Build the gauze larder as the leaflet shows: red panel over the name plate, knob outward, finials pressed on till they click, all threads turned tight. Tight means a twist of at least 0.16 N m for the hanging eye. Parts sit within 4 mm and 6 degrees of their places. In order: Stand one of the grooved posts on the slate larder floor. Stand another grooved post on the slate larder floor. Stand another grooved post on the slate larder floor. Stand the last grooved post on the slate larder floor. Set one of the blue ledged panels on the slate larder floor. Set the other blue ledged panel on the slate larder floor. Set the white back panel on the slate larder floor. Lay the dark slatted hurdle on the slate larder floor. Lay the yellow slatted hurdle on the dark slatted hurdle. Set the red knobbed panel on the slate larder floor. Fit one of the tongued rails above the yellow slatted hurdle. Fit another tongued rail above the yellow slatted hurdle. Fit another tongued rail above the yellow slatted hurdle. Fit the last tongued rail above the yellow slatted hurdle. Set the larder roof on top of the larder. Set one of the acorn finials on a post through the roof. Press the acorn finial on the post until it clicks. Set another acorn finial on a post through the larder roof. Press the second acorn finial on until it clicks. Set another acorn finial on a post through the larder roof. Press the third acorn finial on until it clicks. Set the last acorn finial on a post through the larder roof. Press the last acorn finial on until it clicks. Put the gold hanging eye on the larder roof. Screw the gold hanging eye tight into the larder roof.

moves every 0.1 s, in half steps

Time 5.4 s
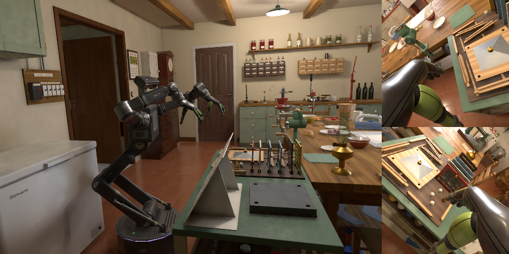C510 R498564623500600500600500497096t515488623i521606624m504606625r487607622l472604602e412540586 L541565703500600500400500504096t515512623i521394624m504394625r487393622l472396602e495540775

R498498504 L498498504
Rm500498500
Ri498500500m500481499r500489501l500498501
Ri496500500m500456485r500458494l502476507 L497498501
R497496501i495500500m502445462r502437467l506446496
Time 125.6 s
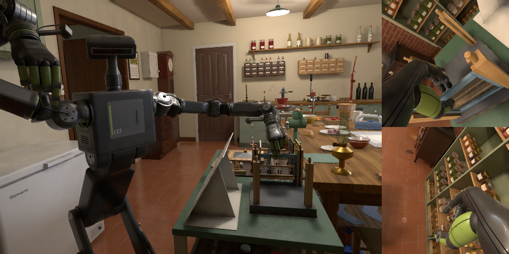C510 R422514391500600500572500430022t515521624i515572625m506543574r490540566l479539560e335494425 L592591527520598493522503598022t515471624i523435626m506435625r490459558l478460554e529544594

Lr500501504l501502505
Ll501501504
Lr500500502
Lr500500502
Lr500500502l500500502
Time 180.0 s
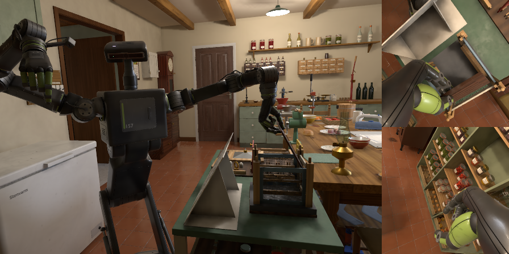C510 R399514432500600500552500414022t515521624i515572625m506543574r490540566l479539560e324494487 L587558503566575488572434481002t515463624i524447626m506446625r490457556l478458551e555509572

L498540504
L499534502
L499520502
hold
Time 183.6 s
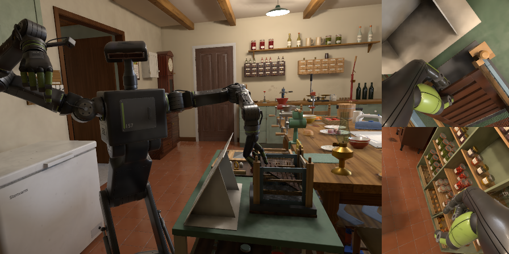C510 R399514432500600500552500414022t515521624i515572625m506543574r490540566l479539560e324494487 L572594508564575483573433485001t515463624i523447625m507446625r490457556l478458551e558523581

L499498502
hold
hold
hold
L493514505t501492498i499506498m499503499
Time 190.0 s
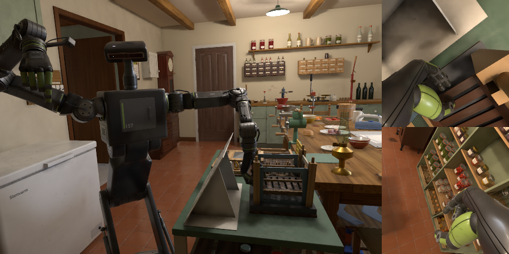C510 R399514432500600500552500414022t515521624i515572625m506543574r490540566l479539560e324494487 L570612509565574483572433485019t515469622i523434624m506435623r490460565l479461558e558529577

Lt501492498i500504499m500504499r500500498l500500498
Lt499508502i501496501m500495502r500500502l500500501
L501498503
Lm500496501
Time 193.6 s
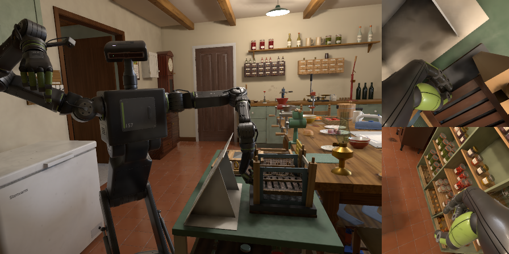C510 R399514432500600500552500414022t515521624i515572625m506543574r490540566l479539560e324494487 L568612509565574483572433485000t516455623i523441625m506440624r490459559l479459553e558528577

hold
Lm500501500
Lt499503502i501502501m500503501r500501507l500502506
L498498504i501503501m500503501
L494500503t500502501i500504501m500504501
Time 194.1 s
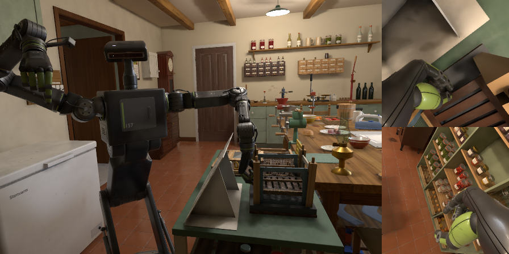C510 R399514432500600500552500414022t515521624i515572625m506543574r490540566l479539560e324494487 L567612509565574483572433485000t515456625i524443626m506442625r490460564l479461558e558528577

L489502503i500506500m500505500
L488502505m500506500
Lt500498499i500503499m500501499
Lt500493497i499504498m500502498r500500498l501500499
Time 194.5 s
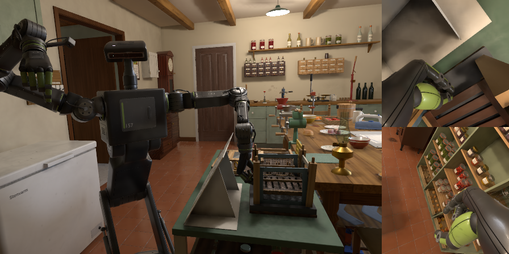C510 R399514432500600500552500414022t515521624i515572625m506543574r490540566l479539560e324494487 L566613510565574483572433485000t515458625i524448626m506447626r490460566l478461559e558528577

L499498502t500495498i499503499m500501499r500500497l501500497
L499494502t500498499i499501499m500500499r500500498l501500498
L499490502t500508501i501492501m500492501l500499500
L499488502t500519501i501487501m500484501r500500502l500500502
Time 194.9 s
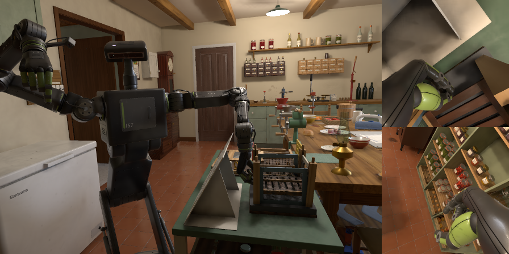C510 R399514432500600500552500414022t515521624i515572625m506543574r490540566l479539560e324494487 L566612510565574483572433485000t515457624i524447625m506445625r490460564l479461557e558528577

Lt500521500i500485500m500483500
Li499486499m500489500r500500502
Ll500500501
L502500501
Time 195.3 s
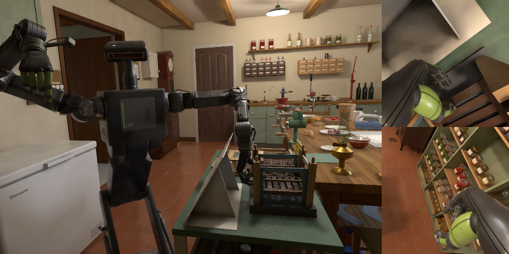C510 R399514432500600500552500414022t515521624i515572625m506543574r490540566l479539560e324494487 L566611510565574483572433485034t515477624i524429625m507428625r490460566l479461559e558527578

L504502500
L507504499
L507506499
L507506499
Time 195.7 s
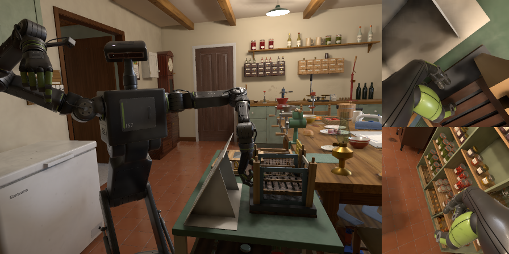C510 R399514432500600500552500414022t515521624i515572625m506543574r490540566l479539560e324494487 L567613509565574483572433485036t515478624i524428625m507428625r490460566l479461560e558528577

L507506499
L505506498
L505506498
L504504500
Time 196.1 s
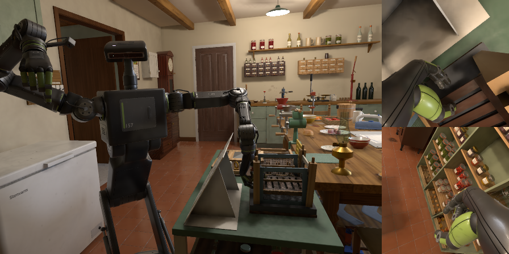C510 R399514432500600500552500414022t515521624i515572625m506543574r490540566l479539560e324494487 L568614509565574483573433485036t515478624i524428625m507428625r490460566l479461560e558529576

hold
hold
hold
L499504502
L499510502
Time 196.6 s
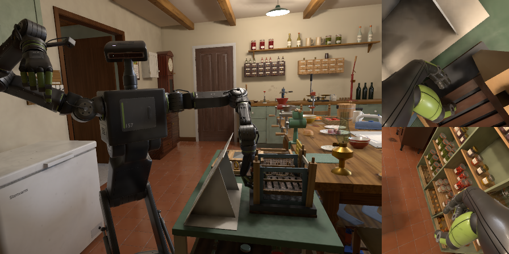C510 R399514432500600500552500414022t515521624i515572625m506543574r490540566l479539560e324494487 L569615509565574483572433485036t515478624i524428625m507428625r490460566l479461560e558529576

L496510503
L494506503
L491502504
L488500505
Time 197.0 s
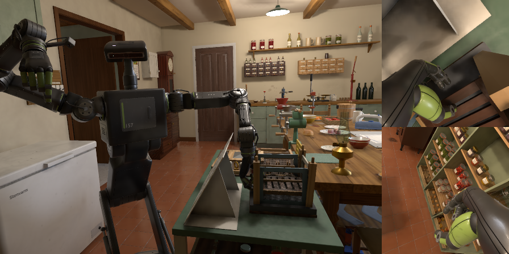C510 R399514432500600500552500414022t515521624i515572625m506543574r490540566l479539560e324494487 L568617509565574483572433485038t514481624i524428625m507428625r490460566l479461560e558530575

L488500505
L491500504t501497500
L494500503t501496500
hold
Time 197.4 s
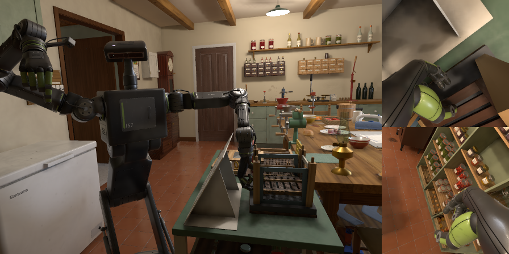C510 R399514432500600500552500414022t515521624i515572625m506543574r490540566l479539560e324494487 L566617509565574483572433485039t515482625i524428625m507428625r490460566l479461560e558530576

Lt501495500
Lt501494500
hold
L496498503t501493499
L494498503
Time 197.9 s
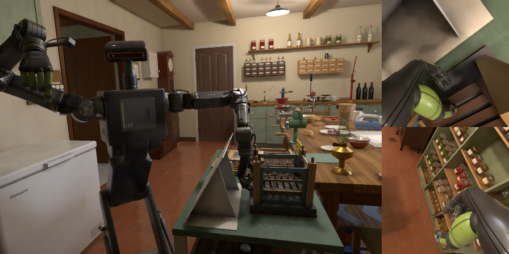C510 R399514432500600500552500414022t515521624i515572625m506543574r490540566l479539560e324494487 L566617509565574483572433485038t515481625i524428625m507428625r490460566l479461560e558530576

L496496503t501493499
L499494502t501493499
L501490503
L501486503
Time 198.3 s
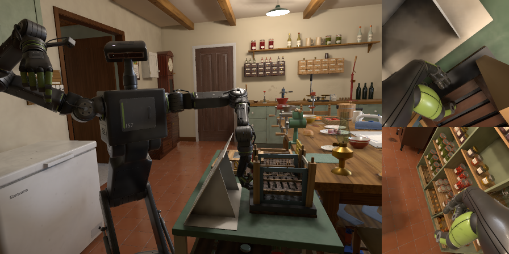C510 R399514432500600500552500414022t515521624i515572625m506543574r490540566l479539560e324494487 L566616509565574483572433484033t516476624i524428625m507428625r490460566l479461560e559529576

L499488502
Lt499502500
Lt499505500
hold
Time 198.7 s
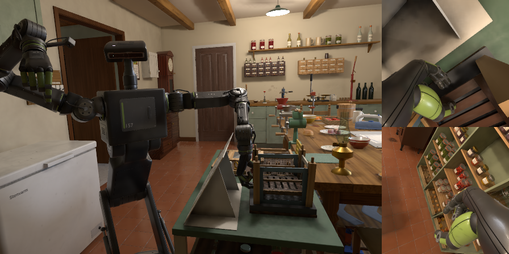C510 R399514432500600500552500414022t515521624i515572625m506543574r490540566l479539560e324494487 L566615510565574483572433485034t515477624i524428625m507428625r490460566l479461560e558529577

hold
hold
L499504502
L500510500
L502510501
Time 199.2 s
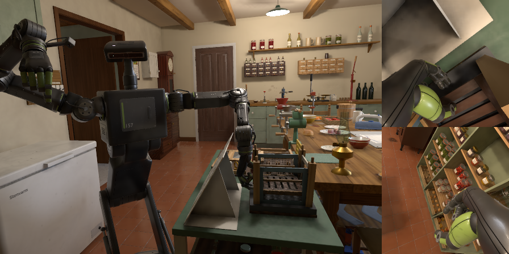C510 R399514432500600500552500414022t515521624i515572625m506543574r490540566l479539560e324494487 L566616509565574483572433485036t515479624i524428625m507428625r490460566l479461560e559529576

L504504502
L504500502
L504496502t500500501
L504494502
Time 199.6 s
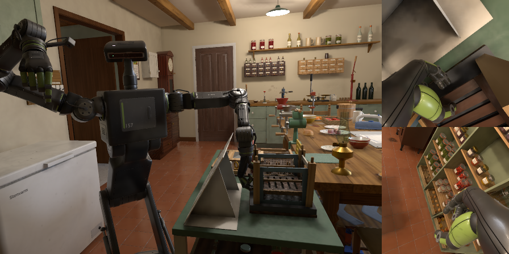C510 R399514432500600500552500414022t515521624i515572625m506543574r490540566l479539560e324494487 L566616509565574483572433485036t515478624i524428625m507428625r490460566l479461560e559530576

L502492501
L499490502
L499488502
L499490502
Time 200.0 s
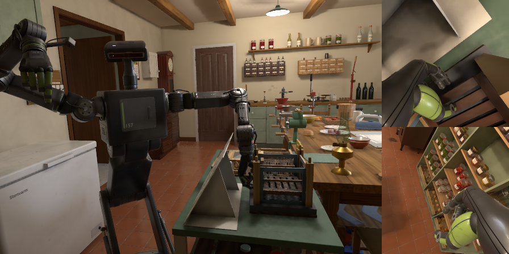C510 R399514432500600500552500414022t515521624i515572625m506543574r490540566l479539560e324494487 L567615509565574483572433485036t515479625i524428625m507428625r490460566l479461560e559529577

hold
hold
hold
L499490502
L499480502
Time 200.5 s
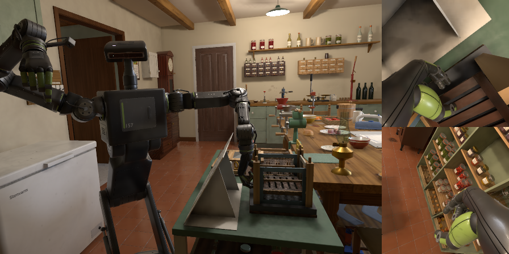C510 R399514432500600500552500414022t515521624i515572625m506543574r490540566l479539560e324494487 L567614509565574483572433484036t515479625i524428625m507428625r490460566l479461560e559529577

L499476502
L501478503
L504486500
L507494499
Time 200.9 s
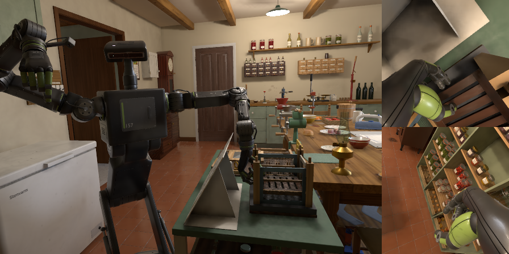C510 R399514432500600500552500414022t515521624i515572625m506543574r490540566l479539560e324494487 L567610509565574483572433485036t515479625i524428625m507428625r490460566l479461560e558528578

L507498499
L506498501
hold
hold
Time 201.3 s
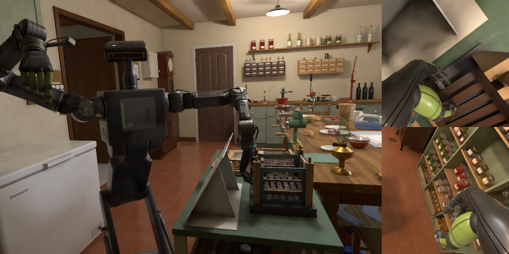C510 R399514432500600500552500414022t515521624i515572625m506543574r490540566l479539560e324494487 L568610509565574483572433485036t515479625i524428625m507428626r490460566l479461560e558528578

L499498502
hold
L499494502t500494500i500504501m500506500
L496478503i500504501e499486502
L492458502t500494500i500505500m500506500
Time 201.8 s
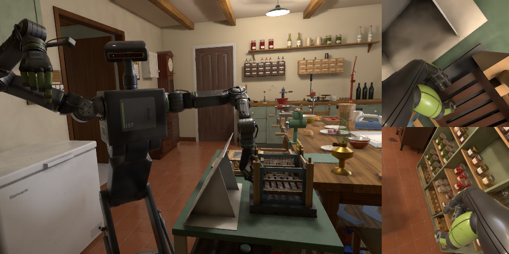C510 R399514432500600500552500414022t515521624i515572625m506543574r490540566l479539560e324494487 L568607509565574483572433484027t515474625i524431626m507433626r490460566l479461560e558527578

L494436503t500496499m500502499
L500418504500498500500t500499500i500503500m500501500
L512400507501490503500i500502500
L524392515502478505500
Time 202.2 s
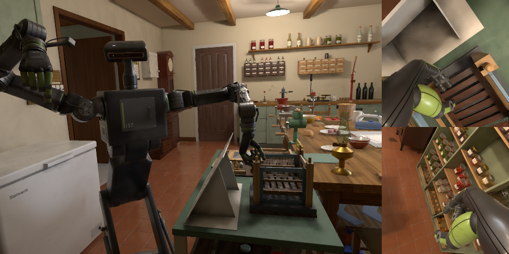C510 R399514432500600500552500414022t515521624i515572625m506543574r490540566l479539560e324494487 L569588510565575486574434488023t515472625i524434626m507434626r490460566l479461560e558522582

L541422533502458510500e496482520
L554460551501438512500e496490529
L561480560500430513500
L563484561497428514500
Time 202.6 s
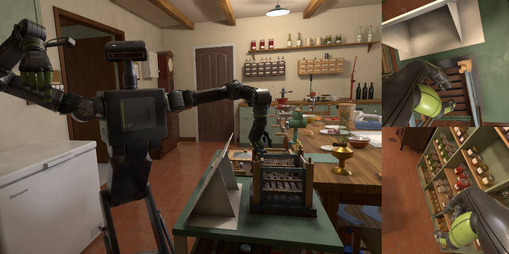C510 R399514432500600500552500414022t515521624i515572625m506543574r490540566l479539560e324494487 L579580520559580510578440517023t515472625i524435626m507434626r490460566l479461560e557520588

L561486560496430516500
L561486560494430515500
L563486561492430511500
L564486563490428510500
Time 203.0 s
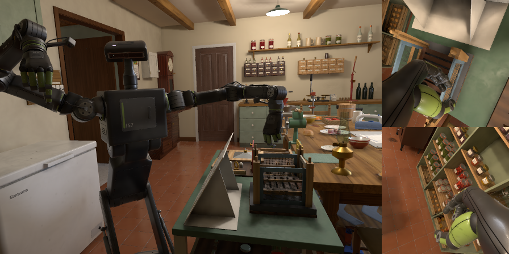C510 R399514432500600500552500414022t515521624i515572625m506543574r490540566l479539560e324494487 L594577535535588533561452563023t515472625i524435626m506434626r490460566l479461560e556523595

L563486565488430510500
L563486565487430507500
L563484565486430504500
L563484565486430504500
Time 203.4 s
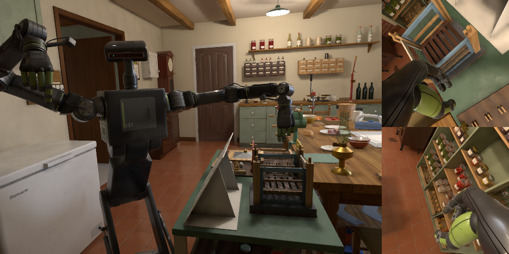C510 R399514432500600500552500414022t515521624i515572625m506543574r490540566l479539560e324494487 L607575549510593536522462590023t515472625i524435626m506434626r490460566l479461560e555525601

L563486565486430501500
L560486566487430500500
L559486568486430497500
L559486568485430494500
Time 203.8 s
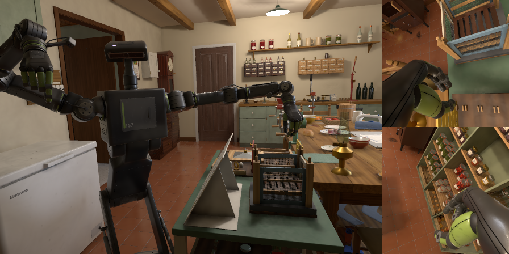C510 R399514432500600500552500414022t515521624i515572625m506543574r490540566l479539560e324494487 L619573563493596526473473592023t515472625i524435626m506434626r490460566l479461560e553527606

L559486568486428493500
L559484568487428491500
L558484565488430489500
L557488567490430488500
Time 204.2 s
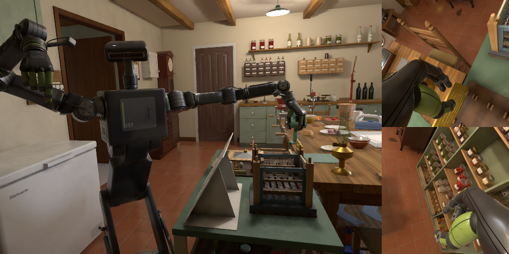C510 R399514432500600500552500414022t515521624i515572625m506543574r490540566l479539560e324494487 L632570577489599511428484568023t515472625i524435626m506434626r490460566l479461560e551529611

L556496566491430486500
L553512562493434487500
L542548549495446488500
L530578534498462490500
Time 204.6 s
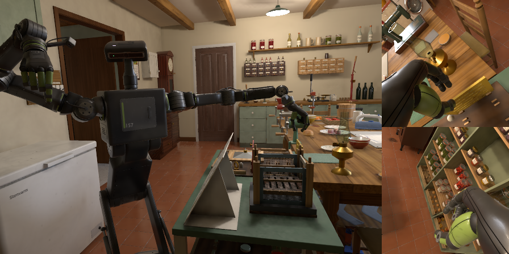C510 R399514432500600500552500414022t515521624i515572625m506543574r490540566l479539560e324494487 L643577588494600501405494530023t515472625i524435626m506435626r490460566l479461560e550530613

L514578516501480494500
L504558505
L498530499
L496508498501500498500
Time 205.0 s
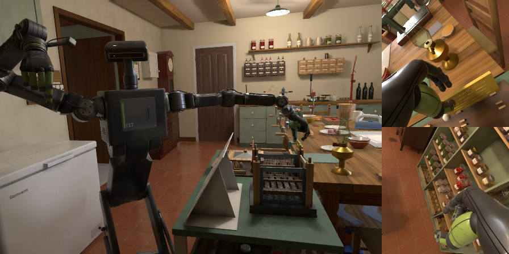C510 R399514432500600500552500414022t515521624i515572625m506543574r490540566l479539560e324494487 L645588590495600501403495525023t515472625i524435626m506435626r490460566l479461560e550532613

hold
hold
hold
hold
L497496496
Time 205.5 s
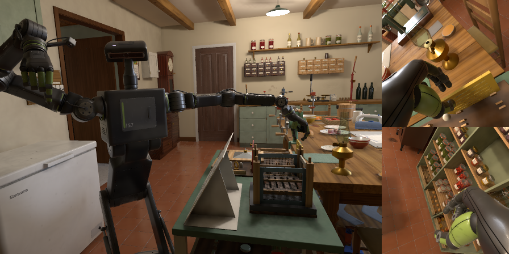C510 R399514432500600500552500414022t515521624i515572625m506543574r490540566l479539560e324494487 L644588590496600501403495525023t515472625i524435626m506435626r490460566l479461560e550532614

L498496495
hold
L496496498
hold
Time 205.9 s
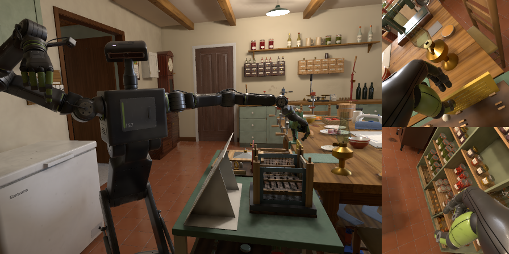C510 R399514432500600500552500414022t515521624i515572625m506543574r490540566l479539560e324494487 L644587589496600502403495525023t515472625i524435626m506435626r490460566l479461560e550532613

hold
L500518500498500499500
L501538498
L501542498498502499500
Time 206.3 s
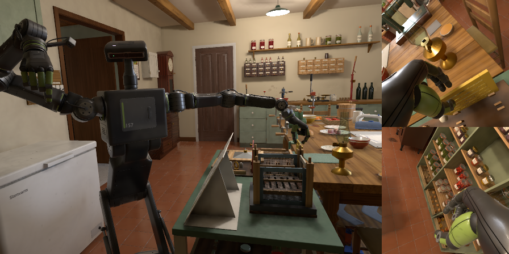C510 R399514432500600500552500414022t515521624i515572625m506543574r490540566l479539560e324494487 L645593589496600501403496525023t515472625i524435626m506435626r490460566l479461560e550532613

L498536499
L497520501
hold
L498496499
